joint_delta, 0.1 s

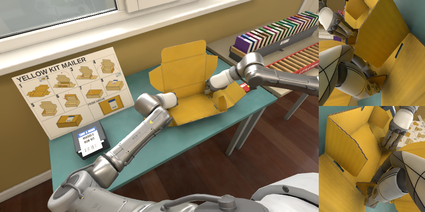R joints 33 43 -47 110 52 -52 -39, 636 -124 43, 48 -2 -88, 4 100 0, 0, tips 19 44 122, 20 57 123, 7 48 68, -12 47 60. L joints 32 44 -54 108 38 -36 -40, 654 112 34, 68 -3 -73, 4 100 0, 0, tips 17 -40 135, 25 -55 136, 7 -56 136, -11 -57 132. Torso joints 648. Base. Camera 120 288 649, 64 -17 -75, -33 -94 -7

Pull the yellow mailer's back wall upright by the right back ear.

R500499498496501500498500t504529483i506476483m500500500r500500500 L500500500499501500500501t506459476i494524487m499513492r500508496 B500500500
